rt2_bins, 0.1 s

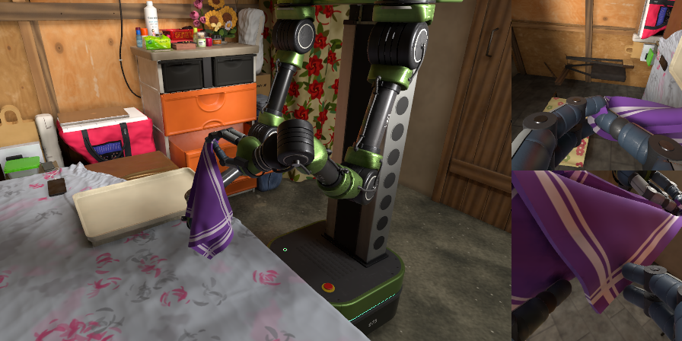R 613 50 682, 34 73 60, -25 -54 80, 47, tips 0 -32 145, 12 31 146, -12 32 146. L 572 117 908, 32 -94 11, 4 -10 -99, 0, tips 0 6 144, 12 0 146, -12 -3 147. Base. Camera 911 847 1192, -48 -77 -41, -85 53 0

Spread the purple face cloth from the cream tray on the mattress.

0 128 128 129 128 128 128 176 128 129 128 128 127 128 128 127 128 128 128 128 128 128 128 255 128 128 128 128 128 128 128 128 128 128 128 128
